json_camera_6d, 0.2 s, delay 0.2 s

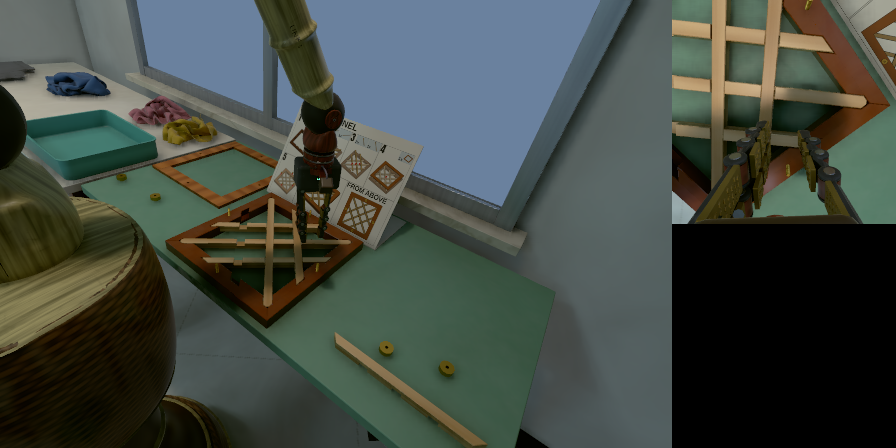R -58 14 789, -12 81 58, 95 -7 30, 32. Base. Camera 567, 12 -81 -57
{"arm": {"position": [-0.058, 0.014, 0.789], "rotation": [-0.280, -0.585, 0.761, 0.952, -0.071, 0.297], "gripper": 0.032}, "base": [0.000, 0.000, 0.000]}

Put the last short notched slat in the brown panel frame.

{"arm": {"position": [-0.009, 0.075, 0.716], "rotation": [-0.464, -0.555, 0.691, 0.878, -0.181, 0.444], "gripper": 0.032}, "base": [0.000, 0.000, 0.000]}
